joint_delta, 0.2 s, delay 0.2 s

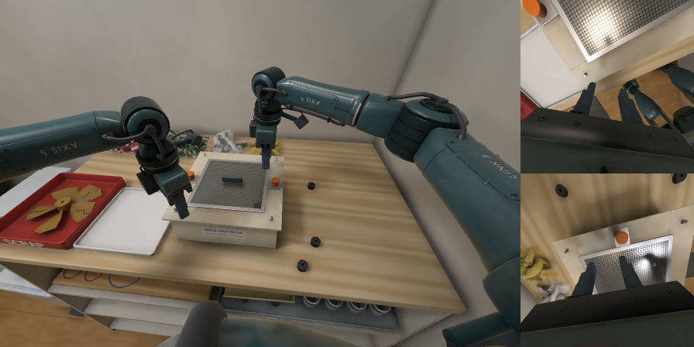R joints 90 24 -86 67 -92 93 -26, 575 -143 179, 1 0 -100, -94 34 -1, 42. L joints 92 30 -90 99 -88 91 10, 452 94 175, 0 1 -100, -86 -51 -1, 42. Torso joints 416. Base. Camera 112 -19 533, 74 -17 -65, -22 -98 0

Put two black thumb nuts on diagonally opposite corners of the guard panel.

R497583503476497499501500 L501331499484502493503500 T499 B500500500
